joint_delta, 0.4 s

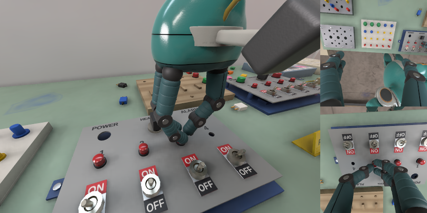R joints 78 50 -63 134 84 -96 9, 301 -100 66, 0 0 -100, 0 100 0, 0, tips 0 -8 145, 12 8 147, -12 6 147. L joints 15 138 24 103 -37 99 -59, 306 315 391, 0 0 -100, 0 -100 0, 126, tips 0 75 145, 12 -74 147, -12 -74 147. Torso joints 473. Base. Head -18 33. Camera 193 -27 184, 80 -26 -55, -30 -95 0

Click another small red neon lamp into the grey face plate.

R498499498500496501499500t500512495i500490496m500490496 B500500500 E500499
